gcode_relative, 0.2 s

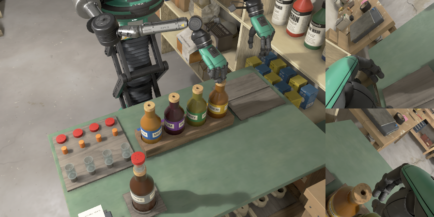R 584 113 244, -1 -1 -100, 95 31 -1, 2, tips 16 40 122, 23 57 124, 6 57 124, -10 40 65, -21 39 59. L 521 342 257, 0 -1 -100, -100 -7 0, 53, tips 15 -13 124, 24 -80 126, 7 -81 125, -10 -40 66, -22 -40 59. Base. Camera 1367 -437 1043, -65 27 -71, 41 91 -3

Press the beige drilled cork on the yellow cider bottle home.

T1 G91 G1 X0.0 Y15.3 Z-2.0 A-0.1 B0.1 C0.2 S13.2
T1 M100 (little) -0.2 0.8 -0.9
T2 G91 G1 X0.0 Y0.0 Z0.0 A0.0 B0.0 C0.0 S52.7
